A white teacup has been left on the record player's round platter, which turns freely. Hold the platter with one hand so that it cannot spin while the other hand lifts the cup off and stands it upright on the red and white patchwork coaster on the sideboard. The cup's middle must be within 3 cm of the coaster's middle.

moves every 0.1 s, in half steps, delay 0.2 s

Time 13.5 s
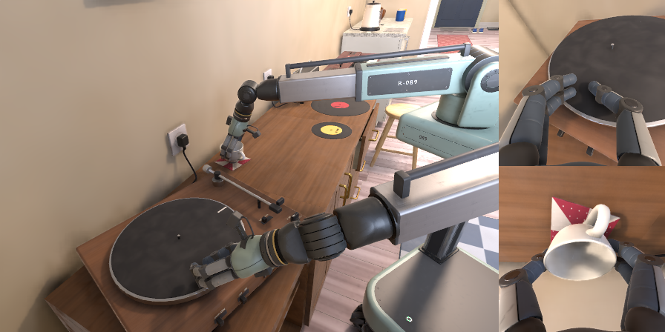C532 R478633479468594513462500408076t500450645i512543646m488542646e525572465 L474617339416550519536526589018t500519646i512484646m488484647e553582332

Rt500484500i500517500m500518500
Rt500495500m500509500
Ri500502500
Rt500503500 Lt500502500i500497500m500498500
R503488500 L503486500t500514500i500485500m500486500
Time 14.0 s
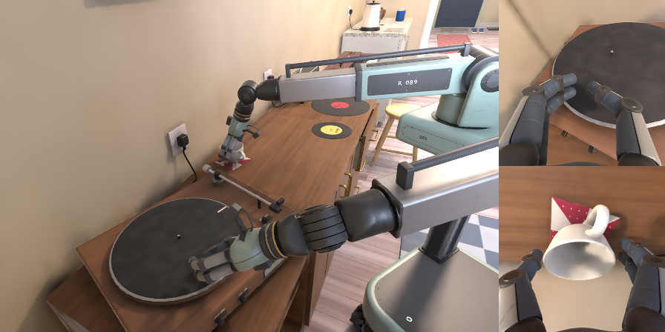C532 R478633479468594513462500408115t500432645i512564647m488564647e525572465 L474613339416550519536527589016t500517645i512484646m488484647e553579332

R503474500m500499500 L506466499t500526500i500474500m500474500
R503446500 L513444500t500534500i500466500m500465500
R503422500 L523432500t500537500i500462500m500462500
R503404500 L536430503t500531500i500466499m500466499
R503400500 L548434504t500520500i500478499m500479499
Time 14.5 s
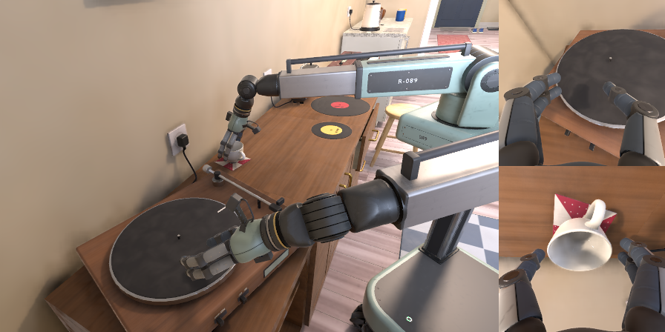C532 R479627479468594513462500408112t500434645i512564647m488564647e525569465 L475607339416550519536527589075t500547646i512455647m488455648e554575332

R503410500 L550446504i500489499m500489499
R503428500 L545460504t500506499
R501454498 L530476503500500500500t500503499
L517490501
hold
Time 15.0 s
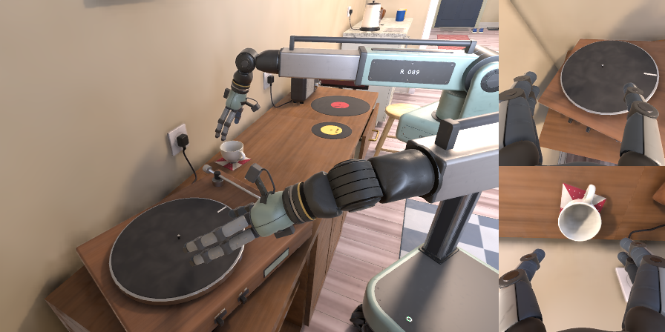C532 R479608479468594513462500408112t500434645i512564647m488564647e526552464 L484594340415550519536527589126t500575646i512426647m488426647e563563333

hold
hold
hold
hold
hold
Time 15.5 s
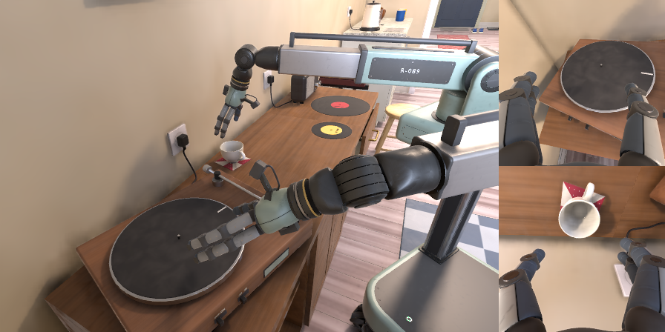C532 R479606479468594513462500408112t500434645i512564647m488564647e525550464 L486593340416550519536527589126t500575646i512426647m488426647e564562333

hold
hold
hold
hold
